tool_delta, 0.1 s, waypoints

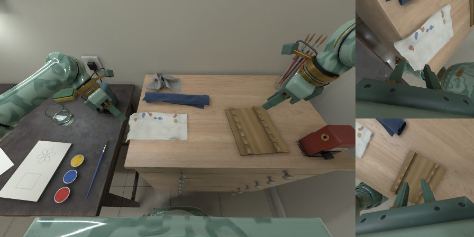R 297 318 287, -19 97 17, 71 1 71, 30. L -216 405 295, 51 83 -21, 56 -51 -65, 46. Base. Head 0 55. Camera 1281, 0 82 57, 100 0 0

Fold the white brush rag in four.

R499500500 L493495495484512483506 B500500500 E500499
